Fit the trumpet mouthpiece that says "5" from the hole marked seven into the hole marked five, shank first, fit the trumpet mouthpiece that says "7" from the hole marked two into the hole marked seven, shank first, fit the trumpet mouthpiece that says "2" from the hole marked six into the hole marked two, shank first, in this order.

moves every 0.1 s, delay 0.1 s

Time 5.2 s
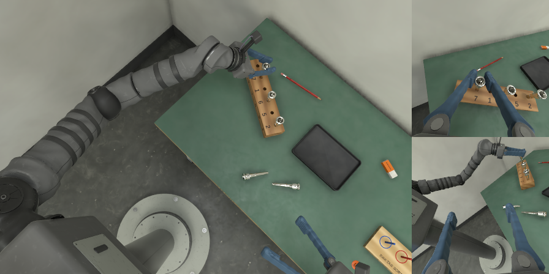C577 R551689233437533570576543548124e549711131 L557711361576562519524500403018e431691323

L505447479
L509459463e505479509
L513476448e505484506
L515490441e506488504
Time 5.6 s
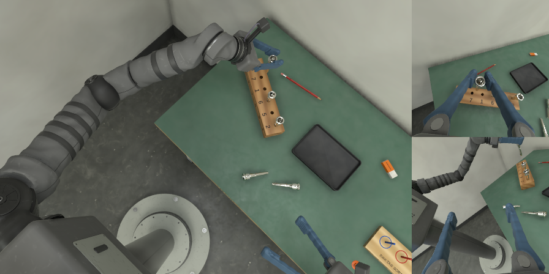C577 R551689233437533570576543548124e549711131 L559695353576562519524500403018e433684326

L515504439e507493501
L514514442e508498498
L511531456e505510493
L507544472
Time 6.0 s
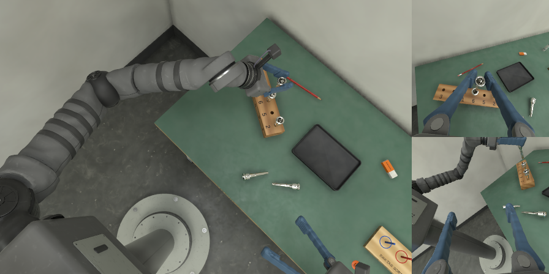C577 R551689233437533570576543548124e549711131 L564696334576562519524500403018e435683326

L503547486
L501539495
L500523498
hold
